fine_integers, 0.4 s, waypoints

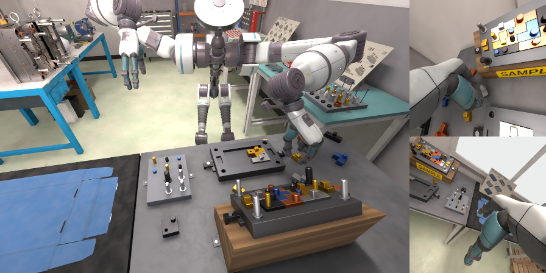R 551 -338 285, 0 0 -100, 100 0 0, 119, tips 21 -14 152, 30 130 154, 6 130 155. L 822 245 104, 0 -1 -100, -74 -68 1, 12, tips 21 -35 153, 23 -81 155, 9 -54 93. Base. Camera 1270 -65 573, -77 -1 -64, 0 100 -1
55089,-33795,28453,22210,22209,9,11900,2127,-1354,15192,2995,12956,15361,573,13024,15452,82209,24547,10448,28707,-12592,-20,1180,2143,-3532,15308,2315,-8100,15523,868,-5406,9282,0,0,0

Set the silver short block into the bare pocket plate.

55085,-33808,28443,22213,22214,3,11900,2124,-1353,15192,2996,12954,15362,572,13022,15453,85625,28168,7532,29226,-10911,-99,1154,2167,-3499,15311,2304,-8085,15521,812,-5389,9233,-6,7,-3
